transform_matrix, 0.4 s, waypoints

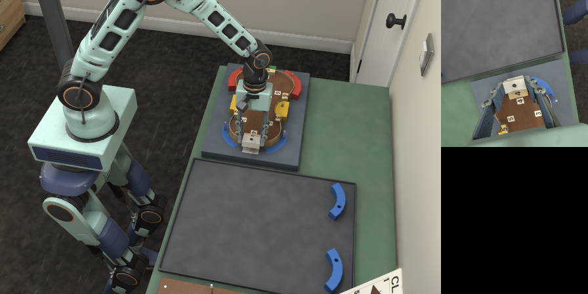R 470 115 95, 2 -13 -99, -100 -1 -2, 53. Base. Camera 578 -859 1150, -14 65 -75, 98 20 0
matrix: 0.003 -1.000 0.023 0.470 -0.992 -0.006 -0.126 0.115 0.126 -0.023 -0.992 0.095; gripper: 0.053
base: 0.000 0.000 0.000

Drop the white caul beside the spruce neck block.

matrix: 0.003 -1.000 0.024 0.470 -0.992 -0.006 -0.126 0.115 0.126 -0.023 -0.992 0.085; gripper: 0.042
